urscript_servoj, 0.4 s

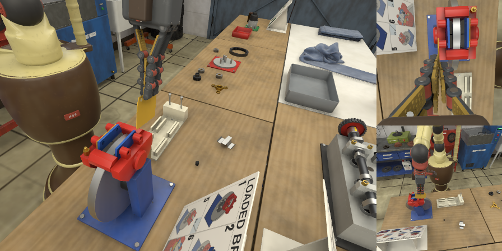R joints -9 21 15 76 -12 65 81, 695 52 375, 7 -18 -98, -92 -39 0, 1. Torso joints 255. Base. Camera 1014 -165 605, -51 56 -65, 70 71 7
servoj([-0.1546, 0.3703, 0.2609, 1.3307, -0.2088, 1.1358, 1.4065])
rq_move(254)
set_torso([0.255])
set_base([0.000, 0.000, 0.0000])

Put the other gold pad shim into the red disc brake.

servoj([-0.0566, 0.3781, 0.2669, 1.3252, -0.2148, 1.1053, 1.3145])
rq_move(255)
